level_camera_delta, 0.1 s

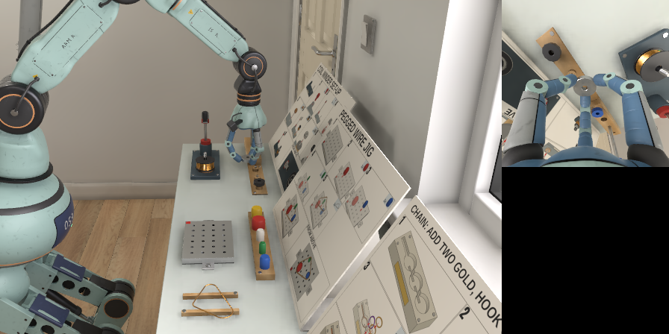R 1 531 1283, 0 100 0, -56 0 83, 29, tips 0 -23 146, 20 11 146, -19 11 146. Base. Camera 1357, 1 40 92, 100 -2 0

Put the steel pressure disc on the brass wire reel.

R450482514500499500485t500511496i485493493m514492493 B500500500
